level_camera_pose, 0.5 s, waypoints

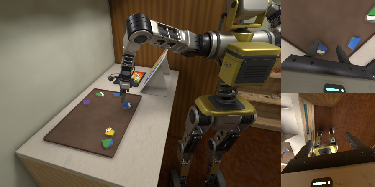R 557 183 1023, 0 100 0, 100 0 6, 110. L -114 523 762, -20 98 -4, -21 0 98, 57. Base. Camera 1441, 0 54 84, 100 0 0
R639546506500600500600500506110 L471631440480598496479500598057 B500500500

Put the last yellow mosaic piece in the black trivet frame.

L466631404487596475412500548057
